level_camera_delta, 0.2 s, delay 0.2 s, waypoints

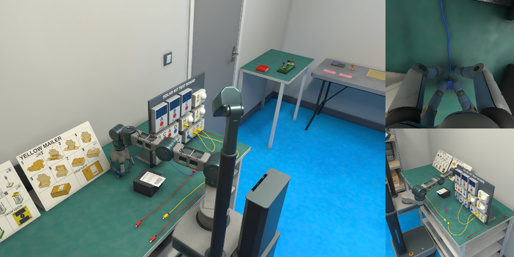R -348 1194 1414, 1 100 1, 30 0 -95, 30, tips 0 -29 157, 28 0 158, 0 20 159, -20 0 159. Base. Camera 1214, 2 53 85, 100 -4 0

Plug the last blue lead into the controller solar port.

R500501500500500500483i501500501m500483493r516500494 B500500500
